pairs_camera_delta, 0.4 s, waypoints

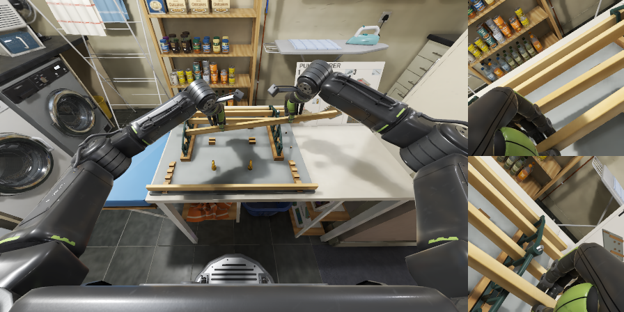R 221 -151 620, 15 65 74, -2 -75 66, 9, tips 15 35 124, 21 58 125, 4 59 125, -13 58 122, -27 56 109. L -47 -122 649, 15 65 74, 1 75 -66, 9, tips 15 -34 124, 21 -58 125, 4 -58 125, -13 -58 122, -28 -55 109. Base. Head 0 50. Camera 546, 0 -64 -77

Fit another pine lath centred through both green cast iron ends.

R: position x=-6 y=+1 z=+0 rotation rx=+0.0 ry=+0.1 rz=+0.2 grip=-9 thumb thumb_x=+1 thumb_y=+13 thumb_z=-4 index index_x=-1 index_y=-6 index_z=-2 middle middle_x=+0 middle_y=-2 middle_z=-2 ring ring_x=+0 ring_y=-4 ring_z=-1 little little_x=+0 little_y=-1 little_z=+0 | L: position x=-8 y=+1 z=+1 rotation rx=-0.1 ry=-0.1 rz=-0.1 grip=-1 thumb thumb_x=+0 thumb_y=+1 thumb_z=+0 index index_x=+0 index_y=-1 index_z=+0 middle middle_x=+0 middle_y=-1 middle_z=+0 ring ring_x=+0 ring_y=-1 ring_z=+0 little little_x=+0 little_y=+0 little_z=+0
